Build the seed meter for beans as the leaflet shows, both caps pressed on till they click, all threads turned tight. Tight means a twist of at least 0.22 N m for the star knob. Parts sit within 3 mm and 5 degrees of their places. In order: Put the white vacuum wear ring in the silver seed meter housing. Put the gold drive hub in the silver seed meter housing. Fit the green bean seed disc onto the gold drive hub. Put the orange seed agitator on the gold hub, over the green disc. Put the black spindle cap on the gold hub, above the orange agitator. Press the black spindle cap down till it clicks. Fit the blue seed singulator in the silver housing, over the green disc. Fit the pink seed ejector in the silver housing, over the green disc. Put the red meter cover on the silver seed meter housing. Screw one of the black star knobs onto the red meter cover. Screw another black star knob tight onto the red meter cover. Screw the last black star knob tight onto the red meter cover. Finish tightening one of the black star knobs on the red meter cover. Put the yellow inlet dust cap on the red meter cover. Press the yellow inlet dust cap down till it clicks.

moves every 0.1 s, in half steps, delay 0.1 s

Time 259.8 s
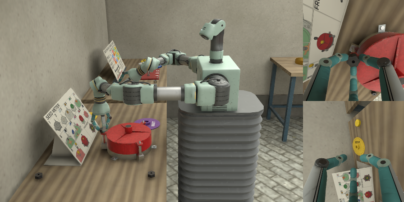C522 R448657710422558525532571437038t500473647i523514646m477513646e535627752 L430686613500600499563500578028t500523646i520489647m482490646e479620562

Lt500481492i479512487m519511488
L504496498500508500500t500480490i476514484m523513485
L504496498500546500500t500481491i477514486m522512487
L504496498500590500500t500482491m521512487
L504496498500626500500i478513487
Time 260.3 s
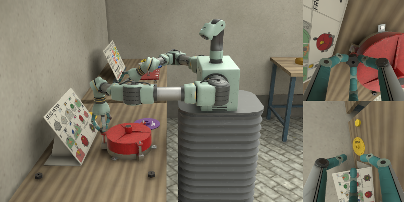C522 R448657710422558525532571437038t500473647i523514646m477513646e535627752 L430687613500600499570500571025t500520646i519489646m483490645e479621562

L504496498500644500500
L504496498500652500500t500483492i479513487m520511488
L504496498500656500500
L504496498500656500500
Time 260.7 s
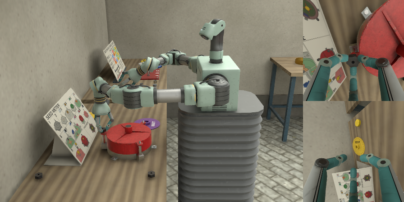C522 R448657710422558525532571437038t500473647i523514646m477513646e535627752 L430687613500600500600500507026t500520646i518489646m482489645e479626561

L504496498500656500500t500481491i476515485m523513486
L503496499500656500500t500482491i478514486m522512487
L503496499500656500500t500481491i477515485m523513486
L504496500498656499500t500483492i478514487m522512487
